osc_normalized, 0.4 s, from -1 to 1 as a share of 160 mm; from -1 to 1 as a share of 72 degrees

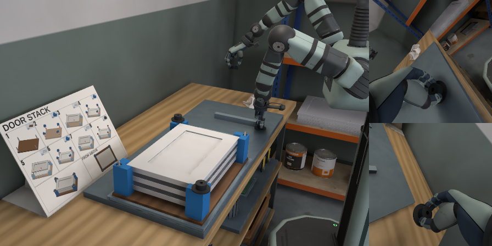R 521 -377 220, 1 0 -100, 99 12 1, 25, tips 12 21 104, 20 59 105, 5 59 104, -8 36 47. L 365 -46 50, -1 0 -100, 0 100 0, 24, tips 13 -22 104, 20 -58 105, 5 -60 105, -8 -34 52. Base. Camera 440 1503 716, 16 -90 -41, -98 -18 3

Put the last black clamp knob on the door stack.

[0.000, 0.000, 0.000, 0.000, 0.000, 0.000, 0.74, 0.000, 0.000, 0.000, 0.000, 0.000, 0.000, 0.000, 0.000, 0.000, 0.000, 0.000, 0.000, 0.000, 0.001, 0.177, 0.000, 0.000, 0.000, 0.77, -0.005, 0.015, 0.012, -0.004, -0.013, 0.005, 0.002, -0.008, 0.005, 0.000, 0.000, -0.021, 0.000, 0.000, 0.000]
